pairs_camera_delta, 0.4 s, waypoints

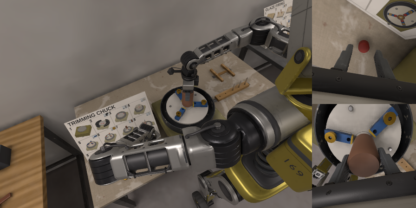R 160 -53 824, 12 58 80, 15 -81 57, 58. L -17 243 884, 12 58 80, 76 -58 31, 46. Base. Camera 895, -12 -58 -80

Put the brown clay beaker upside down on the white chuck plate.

R: position x=+2 y=+13 z=+17 rotation rx=+0.0 ry=-0.1 rz=+0.0 grip=-5 | L: position x=+0 y=+0 z=+0 | base forward=+0 left=+0 turn_left=+0.0
